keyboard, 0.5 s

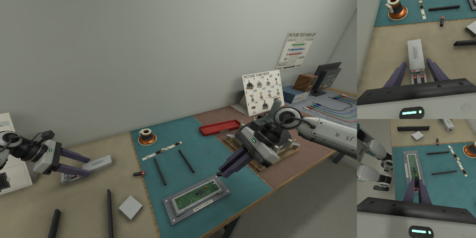R 165 422 311, -58 81 -9, -15 0 99, 13. L -404 498 392, 50 81 31, 52 0 -85, 72. Base. Camera 529, 0 54 84, 100 0 0

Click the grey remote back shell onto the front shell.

R> x6 L> d3 f4 w1 x30
